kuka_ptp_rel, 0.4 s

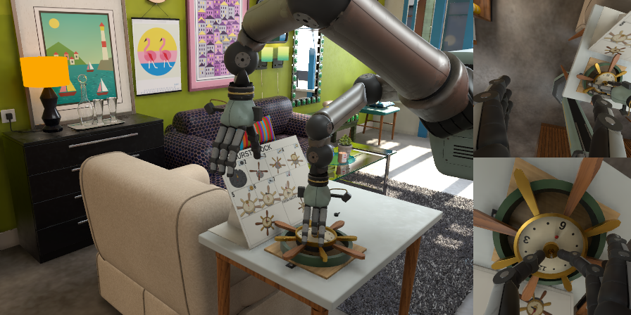R joints 83 1 -107 90 -72 -6 65, 429 65 71, -2 2 -100, -41 91 3, 18, tips 0 -20 144, 23 89 140, 0 16 145, -23 88 139. L joints 147 51 -142 110 -76 29 -128, 478 365 351, 0 0 -100, 9 -100 0, 126, tips 0 76 145, 23 -74 147, 0 -74 147, -23 -74 147. Torso joints 800. Base. Camera -108 1091 640, 61 -74 -29, -77 -64 1

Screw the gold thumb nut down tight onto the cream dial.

R: PTP_REL {A1 -0.16, A2 -0.06, A3 -0.14, A4 0.70, A5 -0.06, A6 -1.67, A7 48.92}
R: GRIP(3.2)
R: SET_middle({middle_x 0.0, middle_y 1.0, middle_z -0.2})
L: PTP_REL {A1 -0.13, A2 0.10, A3 -0.05, A4 0.10, A5 0.14, A6 -0.19, A7 0.06}
SET_torso({t1 1.6})
